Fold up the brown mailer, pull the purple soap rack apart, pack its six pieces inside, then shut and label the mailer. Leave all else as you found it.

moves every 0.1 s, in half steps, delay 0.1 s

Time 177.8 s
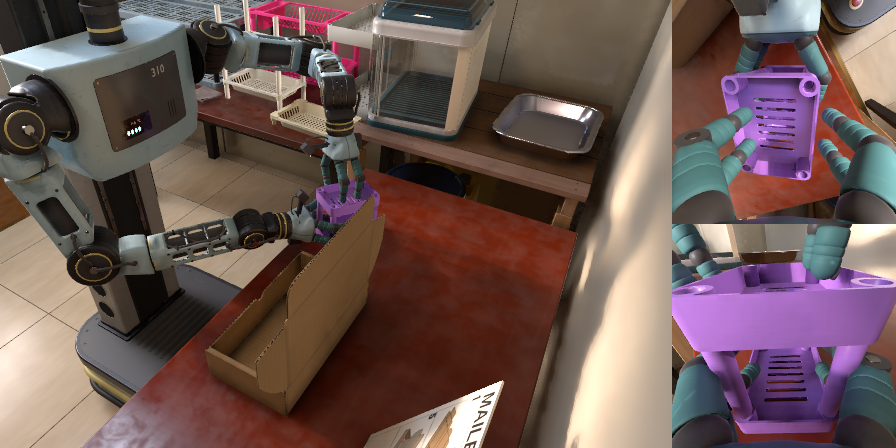C538 R506675477588520542543503410075t519453633i519544633m481542632r481464632e387659425 L507655481507599487459515590071t518547631i519459631m481459631r481547631e487608563

Rt500508501i500483501m500477498r500516498 Lr500496500
Rt500525499i500460495m500458490r500535490 L501496499t500507500i500489500m500490500r500506500
Rt500531497i500452490m500451485r500542485 L504478493496498499500t500518500i500480500m500481500r500517500
R497526506506498514500i500458491r500539486 L506466486497498500500
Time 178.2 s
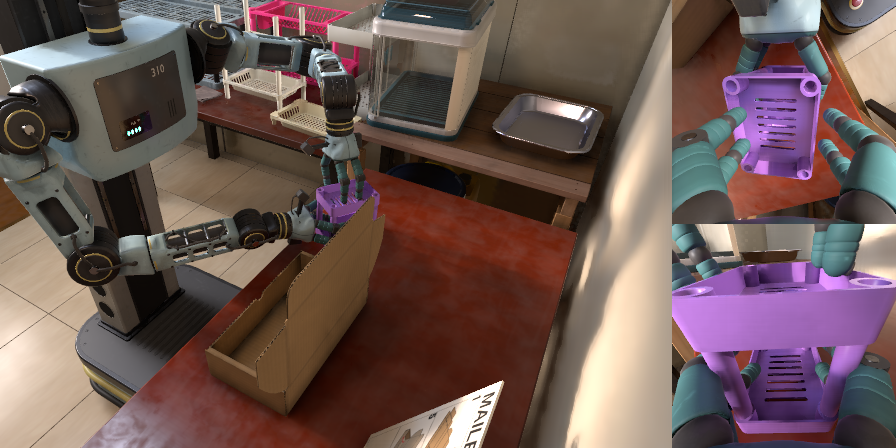C538 R506675477588520542543503410059t519461633i519536632m481542632r481468631e387659425 L507654481507599486459515590080t518549631i519453631m481453631r481548631e487608563

R497524506501496513500t500513500i500471497m500456489r500530492 L509468486504498504500m500489500
R497522506497496511500t500501502i500486502m500466494r500519497 L509480489513498510500
R497520506493496510500t500494503i500497504m500477498r500508501 L510490490517498511500
R497518506491496508500t500488502i500506503m500488500r500498502 L507496490518500510500
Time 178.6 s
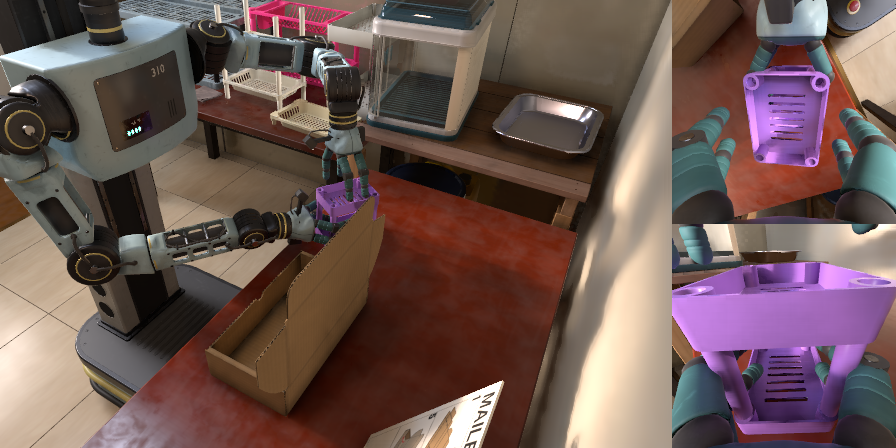C538 R506675478589520542542501409056t519463632i519535631m481542632r481469630e387659426 L509649479505599489457512590108t518562631i519438631m481438631r481561631e489607560

Rt500488500i500509502m500495500r500495501
Rt500497500i500499502m500489500r500503500
Rt500515501i500475500m500472496r500521497
Rt500530498i500453492m500454486r500539488
